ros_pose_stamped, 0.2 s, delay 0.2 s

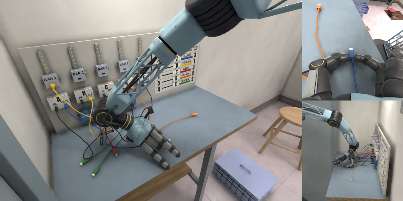R 591 223 14, -15 -76 -63, -99 7 15, 8, tips 0 -18 158, 30 117 164, 0 13 160, -30 118 163. Camera 147 392 505, 83 -22 -51, -27 -96 -3
pose: {position: {x: 0.5906, y: 0.2234, z: 0.0144}, orientation: {x: 0.639, y: -0.638, z: 0.242, w: 0.357}}
gripper: {position: 0.0082}
thumb: {thumb_x: 0.0000, thumb_y: -0.0183, thumb_z: 0.1577}
index: {index_x: 0.0303, index_y: 0.1167, index_z: 0.1638}
middle: {middle_x: 0.0000, middle_y: 0.0132, middle_z: 0.1599}
ring: {ring_x: -0.0303, ring_y: 0.1176, ring_z: 0.1631}

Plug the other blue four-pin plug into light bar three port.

pose: {position: {x: 0.5922, y: 0.2386, z: 0.0532}, orientation: {x: 0.673, y: -0.600, z: 0.265, w: 0.342}}
gripper: {position: 0.0000}
thumb: {thumb_x: 0.0000, thumb_y: -0.0128, thumb_z: 0.1553}
index: {index_x: 0.0303, index_y: 0.1179, index_z: 0.1629}
middle: {middle_x: 0.0000, middle_y: 0.0057, middle_z: 0.1564}
ring: {ring_x: -0.0303, ring_y: 0.1176, ring_z: 0.1628}
